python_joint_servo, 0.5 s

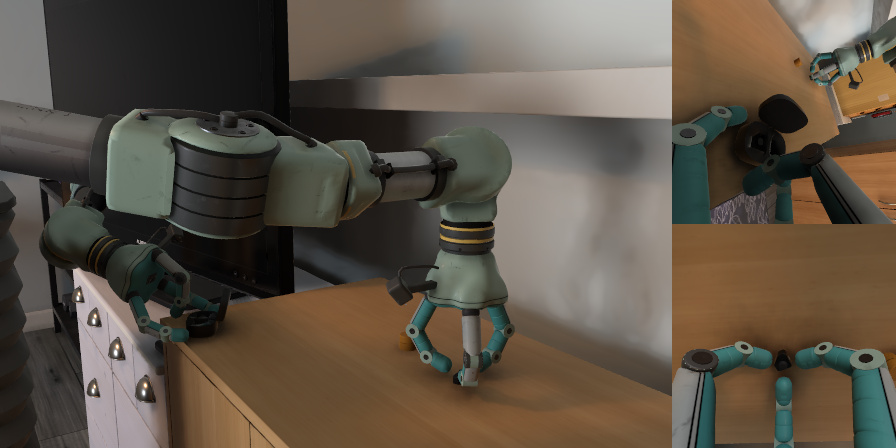R joints 75 37 -69 44 -142 108 93, 625 -420 892, 0 0 -100, 54 84 0, 27, tips 0 -22 132, 19 11 133, -19 11 133. L joints 71 21 -117 125 -1 -69 -66, 427 -106 922, 58 -74 -34, 21 -27 94, 72, tips 0 -29 103, 45 -26 146, -45 -26 146. Torso joints 393. Camera 142 -947 1215, 50 84 -20, 86 -52 -1
right.servo_j([1.301, 0.642, -1.202, 0.765, -2.473, 1.884, 1.624])
right.gripper.move(0.027)
right.move_thumb(0.000, -0.022, 0.132)
right.move_index(0.019, 0.011, 0.133)
right.move_middle(-0.019, 0.011, 0.133)
left.servo_j([1.245, 0.367, -2.036, 2.190, -0.024, -1.199, -1.151])
left.gripper.move(0.072)
left.move_thumb(0.000, -0.029, 0.103)
left.move_index(0.045, -0.026, 0.146)
left.move_middle(-0.045, -0.026, 0.146)
torso.move(0.393)

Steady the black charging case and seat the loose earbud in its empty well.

right.servo_j([1.321, 0.653, -1.213, 0.789, -2.474, 1.911, 1.624])
right.move_index(0.018, 0.011, 0.132)
right.move_middle(-0.019, 0.011, 0.132)
left.move_thumb(0.000, -0.029, 0.102)
left.move_index(0.045, -0.026, 0.147)
left.move_middle(-0.045, -0.026, 0.147)
